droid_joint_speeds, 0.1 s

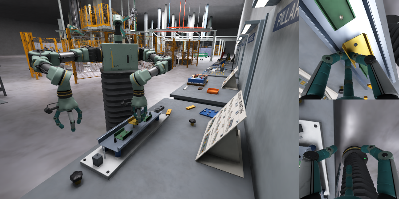R joints 88 50 -101 84 -117 92 -10, 542 -352 135, 0 1 -100, -96 -28 0, 69, tips 0 -42 147, 37 21 147, -37 21 146. L joints 83 5 -99 67 -122 94 -107, 564 -6 109, 0 0 -100, -77 -63 -1, 0, tips 0 8 146, 7 -5 144, -3 -5 145. Torso joints 448. Base. Camera 1271 -225 492, -88 35 -33, 37 93 1

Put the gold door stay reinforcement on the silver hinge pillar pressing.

[0.00, 0.00, 0.00, 0.00, 0.00, 0.00, 0.00, 0.52, 0.000, 0.000, 0.000, 0.000, 0.000, 0.000, 0.000, 0.000, 0.000, -0.05, 0.01, 0.04, -0.09, 0.08, 0.01, -0.05, 0.84, 0.000, 0.000, 0.000, 0.000, 0.000, 0.000, 0.000, 0.000, 0.000, 0.000, 0.000, 0.000, 0.00]
